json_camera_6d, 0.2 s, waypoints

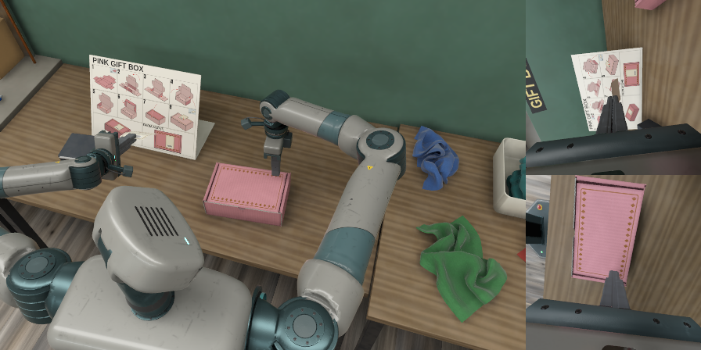R 41 -12 1364, 2 67 75, 21 -73 65, 0. L -401 -112 1338, 18 -42 89, -6 90 43, 0. Base. Camera 1972, -3 -62 -79
{"right": {"position": [0.041, -0.012, 1.364], "rotation": [-0.978, -0.143, 0.153, 0.209, -0.733, 0.648], "gripper": 0.000}, "left": {"position": [-0.401, -0.112, 1.338], "rotation": [0.982, 0.132, -0.137, -0.061, 0.900, 0.432], "gripper": 0.000}, "base": [0.000, 0.000, 0.000]}

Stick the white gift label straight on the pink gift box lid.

{"right": {"position": [0.041, -0.012, 1.364], "rotation": [-0.978, -0.143, 0.154, 0.209, -0.733, 0.648], "gripper": 0.000}, "left": {"position": [-0.327, -0.109, 1.323], "rotation": [0.981, 0.129, -0.141, -0.059, 0.907, 0.417], "gripper": 0.000}, "base": [0.000, 0.000, 0.000]}
